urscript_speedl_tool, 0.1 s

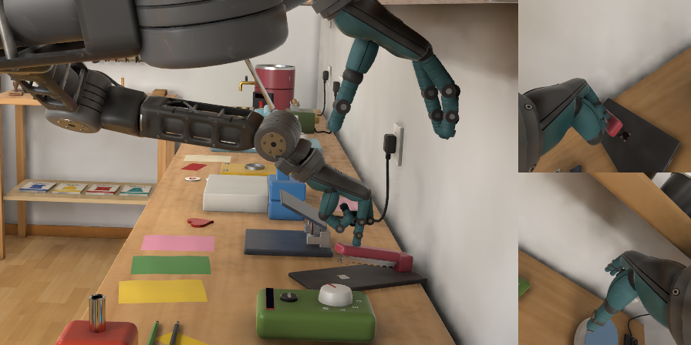R 146 121 894, 0 100 0, 100 0 0, 96, tips 15 -12 123, 21 106 124, 4 106 125, -13 107 122. L 177 389 1370, 17 98 2, -98 17 0, 0, tips 21 -44 80, 17 -52 126, 6 -44 74, -10 -40 66. Camera 465, 1 20 98, 100 -3 0

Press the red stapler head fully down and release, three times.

speedl(in_tool([0.000, 0.000, 0.000, 0.00, 0.00, 0.00]), a=5) # right
rq_move(0) # right
set_thumb([0.000, 0.000, 0.000]) # right
set_index([0.000, 0.000, 0.000]) # right
set_middle([0.000, 0.000, 0.000]) # right
set_ring([0.000, 0.000, 0.000]) # right
speedl(in_tool([0.004, -0.009, -0.026, 0.00, 0.00, 0.00]), a=5) # left
rq_move(255) # left
set_thumb([0.000, 0.000, 0.000]) # left
set_index([0.000, 0.000, 0.000]) # left
set_middle([0.000, 0.000, 0.000]) # left
set_ring([0.000, 0.000, 0.000]) # left
